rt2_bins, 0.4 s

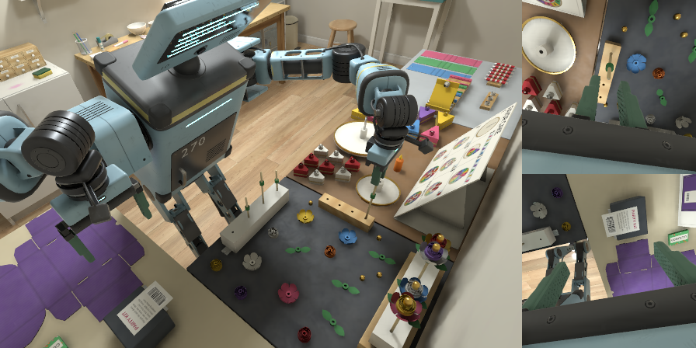R 321 -382 364, 0 0 -100, 0 -100 0, 110. L 586 188 214, -1 1 -100, 1 -100 -1, 24. Base. Camera 772 -450 819, -51 52 -68, 76 65 -7

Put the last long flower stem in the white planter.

0 128 128 128 128 128 128 0 128 128 124 128 128 128 200 128 128 128
